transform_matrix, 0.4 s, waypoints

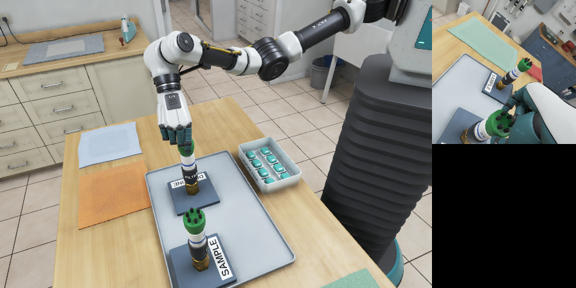R 549 -487 209, 0 0 -100, 70 71 0, 25, tips 14 19 124, 15 74 125, 7 44 73, -10 40 66, -21 39 59. Base. Camera 970 -123 656, -65 -42 -64, -51 86 -5
matrix: -0.710 0.704 -0.002 0.549 0.704 0.710 0.000 -0.487 0.002 -0.001 -1.000 0.209; gripper: 0.025; thumb: 0.014 0.019 0.124; index: 0.015 0.074 0.125; middle: 0.007 0.044 0.073; ring: -0.010 0.040 0.066; little: -0.021 0.039 0.059
base: 0.000 0.000 0.000

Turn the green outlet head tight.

matrix: -0.242 0.970 0.002 0.548 0.970 0.242 -0.002 -0.488 -0.002 0.001 -1.000 0.209; gripper: 0.009; thumb: 0.016 0.039 0.120; index: 0.017 0.054 0.121; middle: 0.007 0.044 0.068; ring: -0.010 0.040 0.061; little: -0.021 0.039 0.055
